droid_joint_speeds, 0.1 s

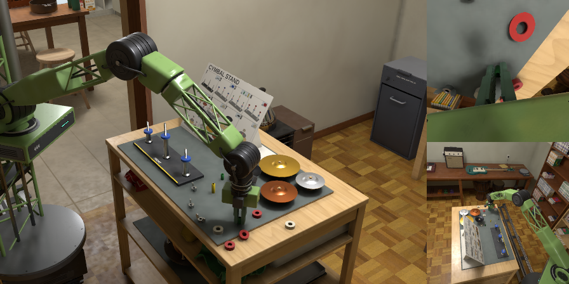R joints 13 60 69 0 51 -104, 1039 -235 769, 0 0 -100, 100 2 0, 11. Torso joints 573. Base. Camera 1316 -1473 1805, -25 83 -50, 96 29 0

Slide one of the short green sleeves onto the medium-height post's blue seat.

[0.00, -0.05, 0.02, 0.00, 0.04, 0.00, 0.94, 0.002, 0.000, 0.000, 0.00]
